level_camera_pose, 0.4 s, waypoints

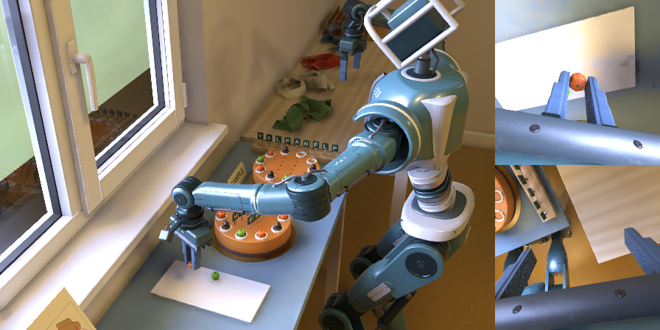R 339 766 1898, 0 100 0, 50 0 87, 110. L -147 975 1164, -1 100 1, -65 -1 76, 21. Base. Camera 1070, -1 51 86, 100 1 0
R585691724500600500550500587110 L463744541499600501435499576021 B500500500

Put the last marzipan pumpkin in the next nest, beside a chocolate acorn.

L475732559499600501435499576018
